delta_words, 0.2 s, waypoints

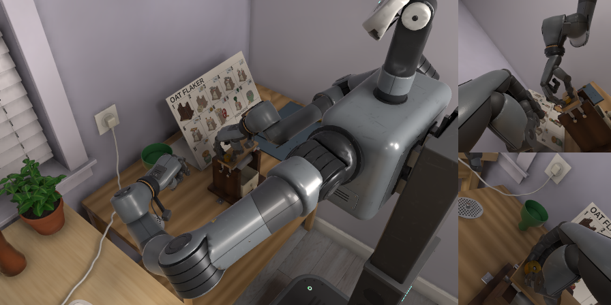R -4 900 913, -1 100 -1, -89 0 45, 16, tips 15 31 123, 25 64 124, 6 64 124, -14 43 56. L -128 845 791, 33 74 58, -36 67 -65, 0, tips 23 -44 80, 24 -48 124, 6 -44 75, -13 -40 67. Base. Camera 1090, 0 69 72, 100 0 0

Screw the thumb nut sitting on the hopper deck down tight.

R left 1 away 1 cw 1 close 15t506526489i499488496m500487494r500500500 L right 0t500499500i500501500m500501500r500501499 B500500500
